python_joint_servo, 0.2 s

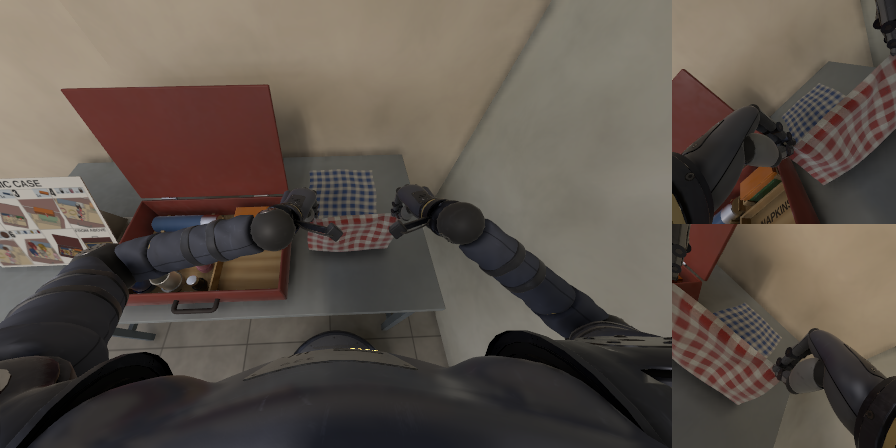R joints 9 46 -29 136 16 -73 42, 454 -187 231, 22 4 -97, 96 18 22, 0, tips 16 43 123, 24 47 125, 6 49 125, -10 43 56, -22 42 51. L joints 48 35 -75 129 9 -85 70, 457 44 231, 22 -6 -97, -95 22 -23, 0, tips 16 -41 125, 25 -50 126, 6 -46 125, -10 -43 56, -22 -42 51. Torso joints 829. Base. Head -3 58. Camera 119 -4 726, 53 -3 -85, -5 -100 0
right.servo_j([0.165, 0.806, -0.503, 2.375, 0.275, -1.266, 0.729])
right.gripper.move(0.000)
right.move_thumb(0.016, 0.043, 0.123)
right.move_index(0.024, 0.047, 0.125)
right.move_middle(0.006, 0.049, 0.125)
right.move_ring(-0.010, 0.043, 0.056)
right.move_little(-0.022, 0.042, 0.051)
left.servo_j([0.833, 0.604, -1.315, 2.256, 0.154, -1.488, 1.228])
left.gripper.move(0.000)
left.move_thumb(0.016, -0.041, 0.125)
left.move_index(0.025, -0.050, 0.126)
left.move_middle(0.006, -0.046, 0.125)
left.move_ring(-0.010, -0.043, 0.056)
left.move_little(-0.022, -0.042, 0.051)
torso.move(0.829)
base.move(0.000, 0.000, 0.000)
head.move(-0.053, 1.013)

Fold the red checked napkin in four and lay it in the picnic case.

right.servo_j([0.105, 0.815, -0.513, 2.392, 0.232, -1.253, 0.744])
right.move_thumb(0.019, 0.071, 0.107)
right.move_index(0.018, 0.032, 0.117)
right.move_middle(0.004, 0.033, 0.115)
right.move_ring(-0.010, 0.044, 0.055)
right.move_little(-0.021, 0.042, 0.051)
left.servo_j([0.797, 0.605, -1.337, 2.270, 0.129, -1.503, 1.238])
left.move_thumb(0.019, -0.077, 0.105)
left.move_index(0.018, -0.032, 0.117)
left.move_middle(0.004, -0.031, 0.115)
left.move_little(-0.021, -0.041, 0.051)
head.move(-0.053, 1.011)
